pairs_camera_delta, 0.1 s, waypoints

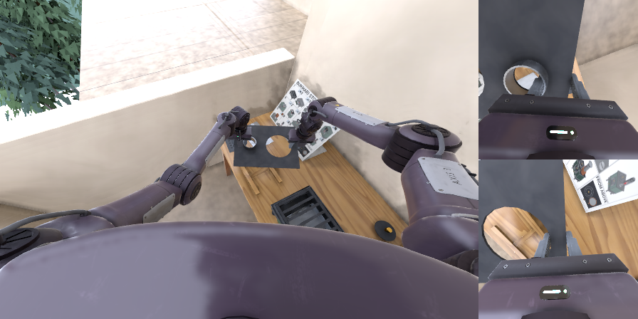R 284 -70 822, 0 38 93, 100 4 -2, 31. L 0 -78 830, -1 45 89, -100 -5 2, 48. Base. Camera 878, 0 -50 -87

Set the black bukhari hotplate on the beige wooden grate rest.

R: position x=-1 y=-1 z=-4 rotation rx=+0.6 ry=+0.1 rz=+0.1 grip=-12 | L: position x=+2 y=-2 z=-4 rotation rx=+0.7 ry=+0.4 rz=-0.6 grip=-10 | base forward=-3 left=-9 turn_left=+4.6
